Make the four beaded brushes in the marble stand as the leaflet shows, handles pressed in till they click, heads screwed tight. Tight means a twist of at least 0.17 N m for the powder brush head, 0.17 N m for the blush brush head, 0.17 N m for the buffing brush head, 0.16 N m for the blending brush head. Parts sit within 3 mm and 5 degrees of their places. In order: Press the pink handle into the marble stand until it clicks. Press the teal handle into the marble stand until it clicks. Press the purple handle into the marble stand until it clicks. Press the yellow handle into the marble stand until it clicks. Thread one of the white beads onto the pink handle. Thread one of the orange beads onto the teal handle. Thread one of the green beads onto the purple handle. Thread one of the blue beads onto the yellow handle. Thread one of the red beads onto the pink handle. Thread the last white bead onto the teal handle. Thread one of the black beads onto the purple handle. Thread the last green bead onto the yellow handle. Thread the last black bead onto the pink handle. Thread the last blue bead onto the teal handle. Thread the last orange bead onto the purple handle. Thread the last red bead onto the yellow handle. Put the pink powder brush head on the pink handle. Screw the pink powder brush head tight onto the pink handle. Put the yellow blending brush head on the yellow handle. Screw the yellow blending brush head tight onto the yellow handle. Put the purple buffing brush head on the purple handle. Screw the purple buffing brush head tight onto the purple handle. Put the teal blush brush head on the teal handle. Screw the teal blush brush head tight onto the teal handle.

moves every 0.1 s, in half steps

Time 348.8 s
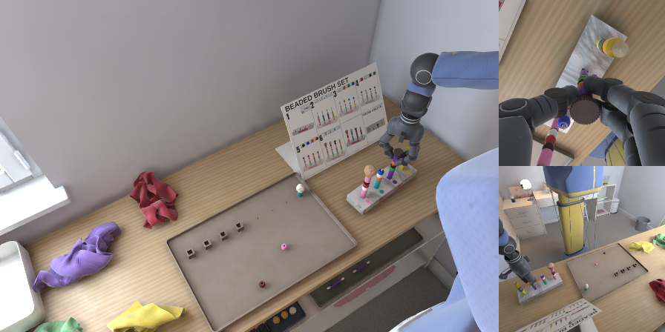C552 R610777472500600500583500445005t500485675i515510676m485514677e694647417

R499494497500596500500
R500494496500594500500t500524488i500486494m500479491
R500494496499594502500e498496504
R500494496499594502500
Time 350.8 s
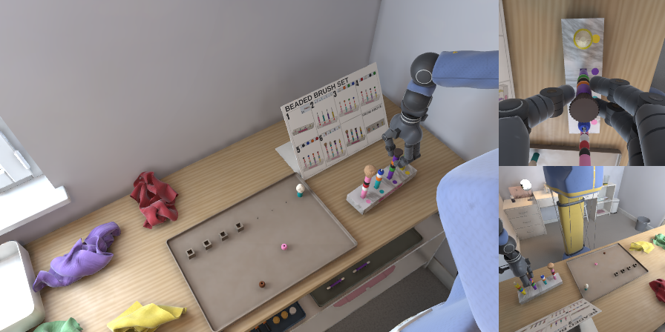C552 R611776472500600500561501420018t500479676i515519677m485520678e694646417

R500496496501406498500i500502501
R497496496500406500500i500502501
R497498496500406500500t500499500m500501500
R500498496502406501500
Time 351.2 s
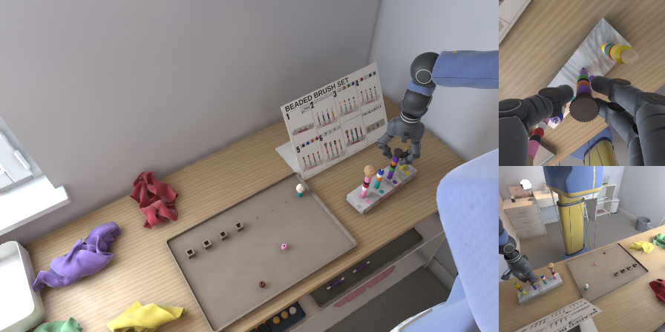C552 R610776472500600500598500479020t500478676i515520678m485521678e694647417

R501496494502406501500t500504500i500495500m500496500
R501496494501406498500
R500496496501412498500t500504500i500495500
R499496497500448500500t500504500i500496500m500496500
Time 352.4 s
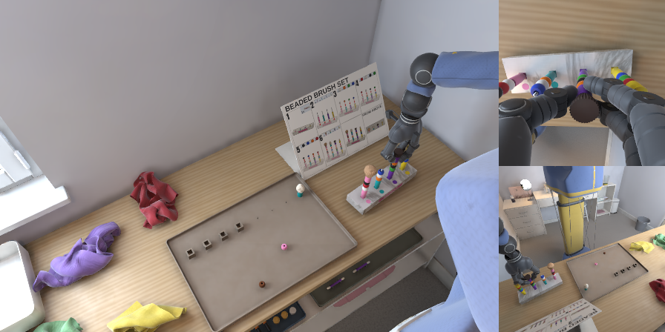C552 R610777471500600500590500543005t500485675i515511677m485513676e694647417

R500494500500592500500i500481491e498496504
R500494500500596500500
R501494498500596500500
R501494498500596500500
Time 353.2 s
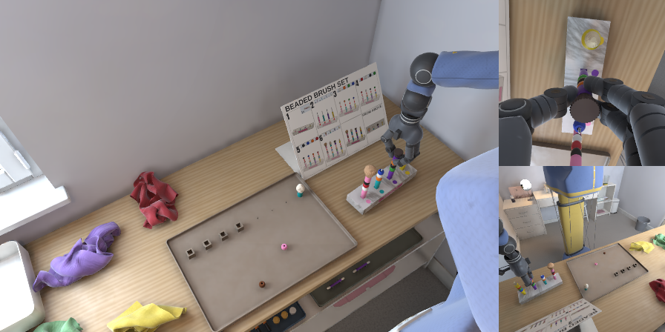C552 R611777472500600500555500417005t500485675i515511676m485513676e694647417

R502494496499594502500
R502494496500594500500
R500494496500594500500e498496504
R500494496500594500500
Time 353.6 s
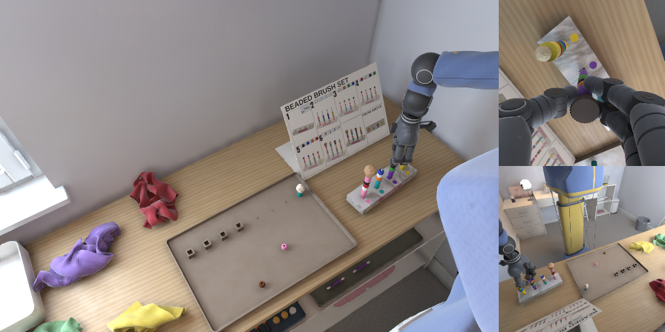C552 R611777472500600500487500401005t500485675i515511676m485513676e694647417

R500494496500594500500t500525487i500482492m500482492
R500494496500570500500t500512495i500491497m500491497
Rt500499500i500500501m500500501
Rt500498500i500501500m500501500
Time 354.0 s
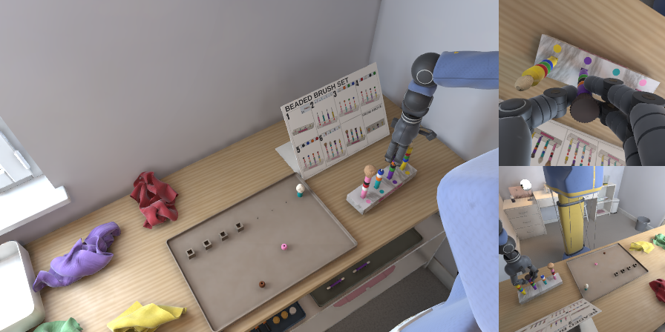C552 R611776472500600500442500419007t500484676i515512677m485514677e694647417

Rt500498499i500503499m500502499
R498496499500474500500t500498499i500503499m500503499
R496496498500436500500i500503500
R497496496500414500500t500499500i500502500m500502500
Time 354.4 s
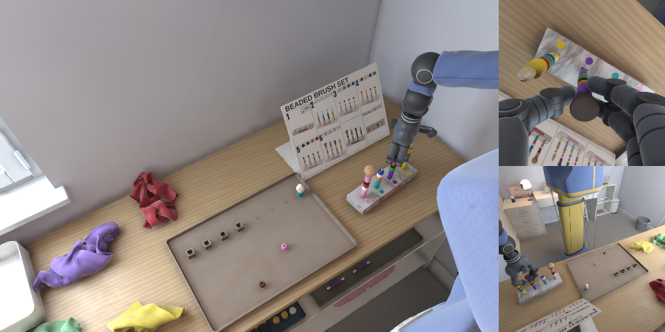C552 R611776472500600500462500408013t500481675i515515677m485517676e694647417

R499496497502406501500t500501500
R499496497502406501500
R497496496500406500500
R497496496501406498500t500499500i500503500
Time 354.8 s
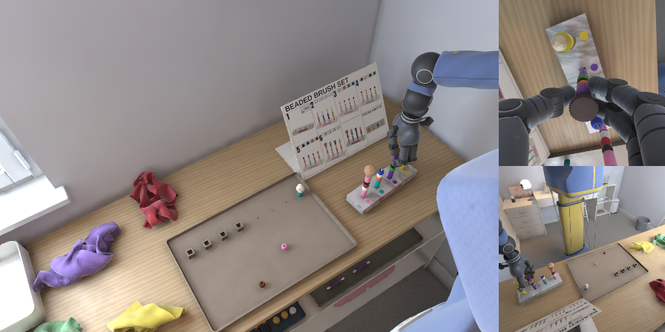C552 R611776472500600500532500405013t500481675i515516677m485518676e694647417

R497496496503406499500
R498496495502406501500t500499501m500501501e498494504
R500496496500406500500t500498501i500502501m500502501
R499496497502404501500t500498501i500502501m500503501
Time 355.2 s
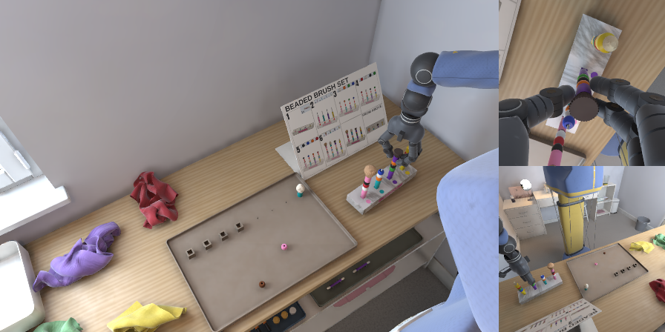C552 R610776472500600500586500449017t500480676i515519677m485519677e694646417

R500498496502404501500t500498501
R500496496501406498500
R500496496501408498500t500504501i500496501m500496501
R498496495500406500500
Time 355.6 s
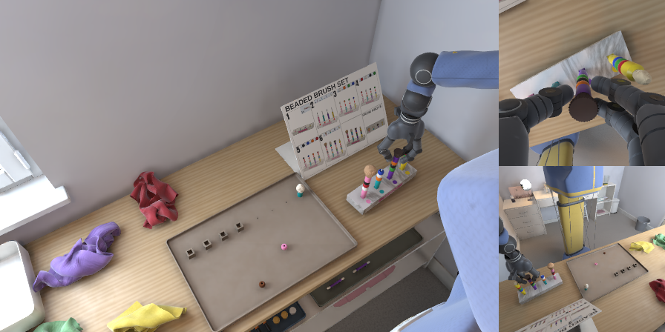C552 R611776471500600500598500519019t500479677i515520678m485520678e694647417

R500496496500418500500t500505500i500495500m500495500
R500496496502456501500t500502499i500499499m500499499
R499496497502488501500t500509496i500494497m500494497
R501496498t500518491i500487494m500487494
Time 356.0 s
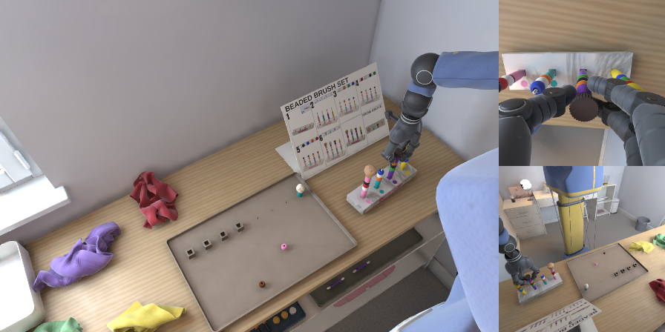C552 R610776471500600500584500554010t500483676i515515677m485516677e694646417

Rt500527486i500481491m500480491
Rt500528485i500482492m500479491
Rt500528485m500479491
R501494498500512500500
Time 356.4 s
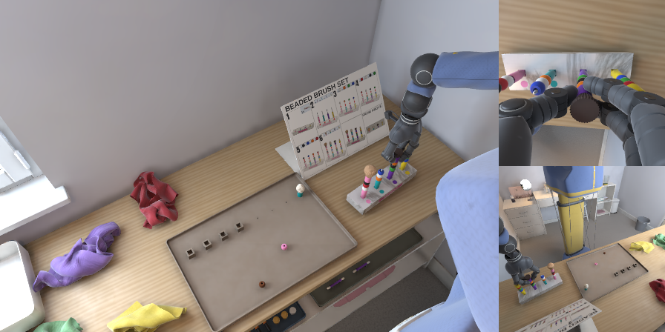C552 R610777471500600500585500553005t500485675i515511675m485514677e694647417

R501494498500548500500
R501494498500582500500
R501494498500594500500
R503494499500596500500
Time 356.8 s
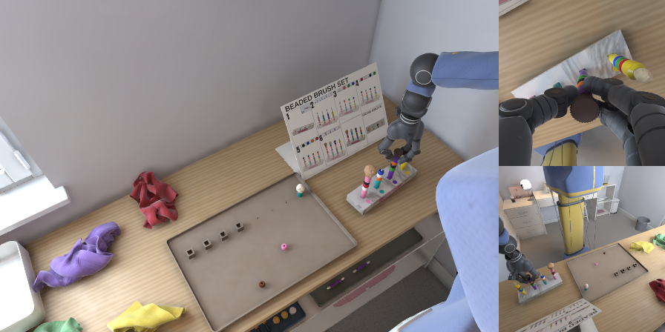C552 R610777471500600501600500498005t500485675i515511675m485514677e694647417

R503494499499596502500e498496504
R501494498499596502500
R501494498500596500500
R502494496498596499500
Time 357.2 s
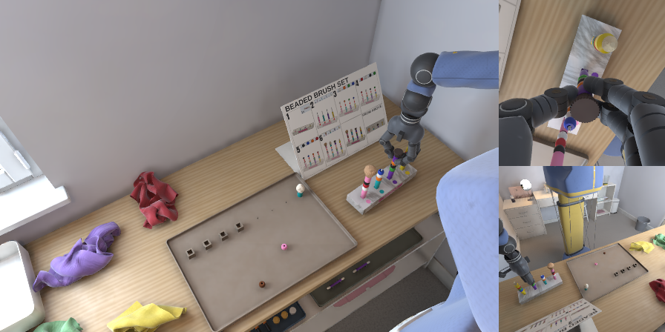C552 R611777472500600500574500432005t500485675i515511675m485514677e694646417

R502494496498596499500
R502494496500596500500
R502494496500594500500
R500494496499594502500
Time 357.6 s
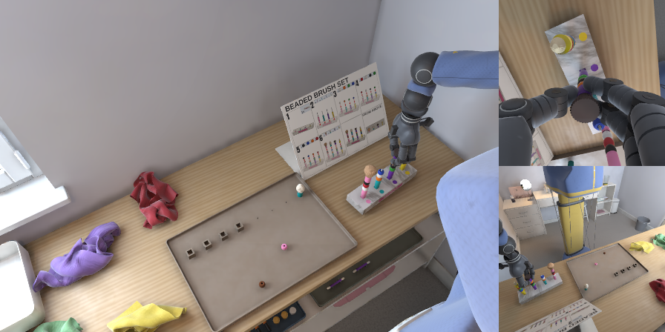C552 R611777472500600500511500401005t500485675i515511675m485514677e694647417

R500494496499594502500
R500494496500594500500
R500494496500592500500t500524488i500487495m500482492
R497494496500562500500t500510496i500494498m500492497
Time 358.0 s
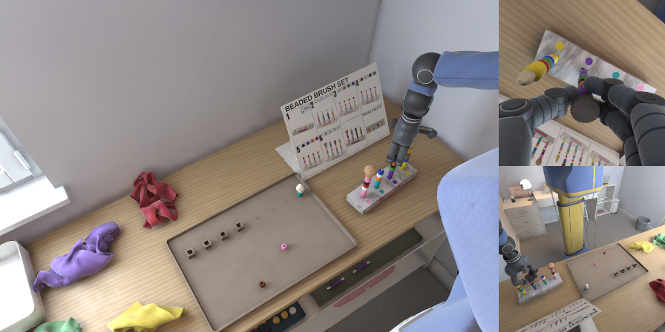C552 R612777472500600500446500416005t500485675i515511676m485514677e695647417

R497494496500524500500t500499500i500501500m500501500
R497494496t500498500i500502500m500502500
R497494496500496500500t500498500i500503500m500503500
R497494496500466500500t500498500i500503500m500503500e498496504
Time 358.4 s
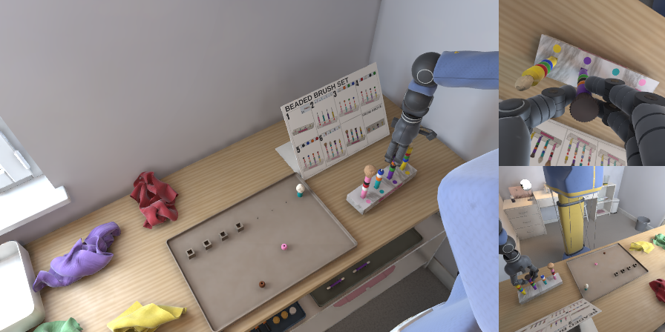C552 R611776472500600500445500417011t500481676i515513676m485517677e694647417

R496496498500428500500t500498499i500503500
R498496499502410501500
R499496497502406501500
R499496497503406499500
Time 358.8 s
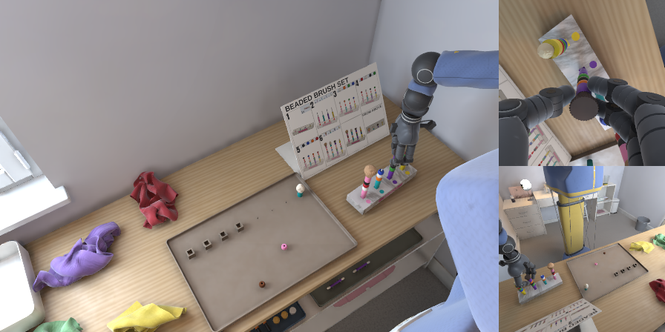C552 R611776472499600500500500400015t500480675i515516676m485518677e694647417

R497498496501406498500i500501500
R497496496500404500500t500500501i500502501m500501500
R497496496500404500500t500499501i500503501m500502500
R500496496503406499500t500498501i500504501e498494504
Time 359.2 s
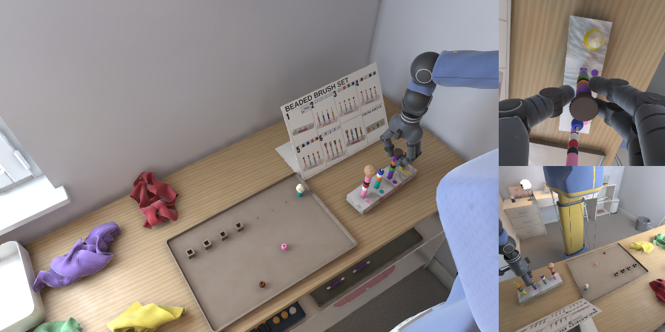C552 R611776472500600500573500431017t500479676i515518677m485520677e694647417

R500496496503408499500i500503501m500502501
R497494496502408501500i500503501
R498498495500406500500
R500496496500406500500i500500501m500499500
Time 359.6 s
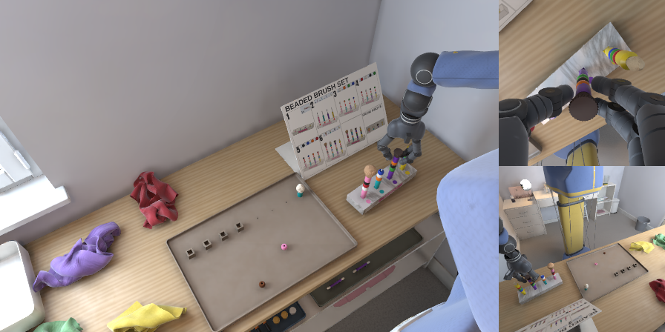C552 R610776471500600500600500496021t500478676i515521678m485521678e694646417

R500496496500406500500t500504500i500496500m500495500
R500496496500406500500i500495500m500495500
R500498496503424499500t500504500i500495500m500495500
R500498496503462499500t500504500i500495500m500495500
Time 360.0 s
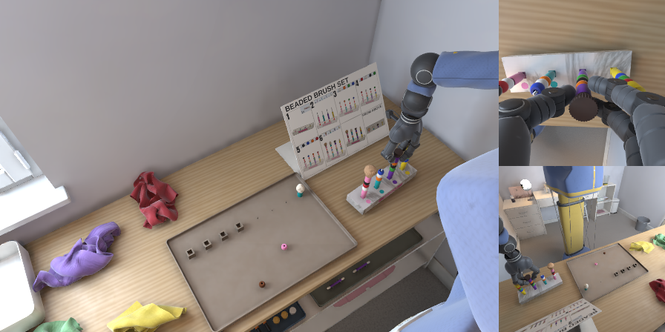C552 R610776471500600501585500553012t500482676i515516678m485516678e694646417

Rt500505498i500497498m500496498
Rt500515493i500489495m500488495
R501496498t500525487i500482492m500481491
Rt500526486i500482492m500480491
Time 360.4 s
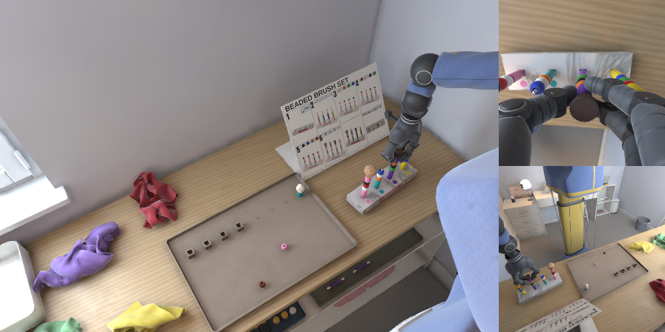C552 R610776471500600501584500554005t500484675i515511676m485513677e694647417

Rt500527486i500483492m500480491
R501494498500518500500t500528485i500483492m500479490
R501494498499556502500
R501494498499584502500t500527486
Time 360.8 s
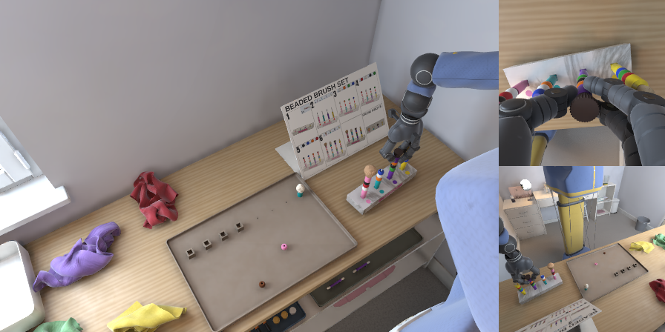C552 R610776471500600500593500537005t500485675i515511676m485513677e694647417

R501494498500594500500
R501494498498596499500
R501494498500598500500e498498504
R501494498500596500500
